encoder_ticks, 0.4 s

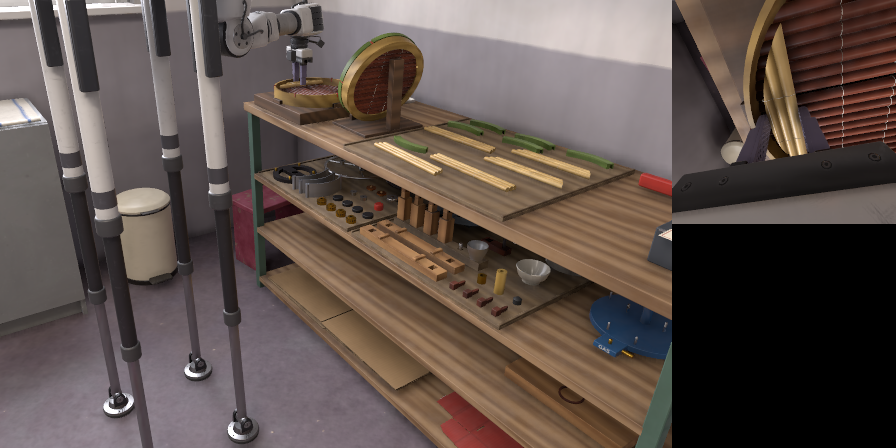R joints -17 91 -99 51 -83 83 68, 744 458 902, 0 1 -100, -1 -100 -1, 38. Torso joints 678. Base. Camera -416 -1377 1365, 53 72 -44, 81 -58 2
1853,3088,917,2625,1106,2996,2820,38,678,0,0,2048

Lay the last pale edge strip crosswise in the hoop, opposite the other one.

1853,3085,916,2624,1105,2992,2819,48,678,0,0,2048
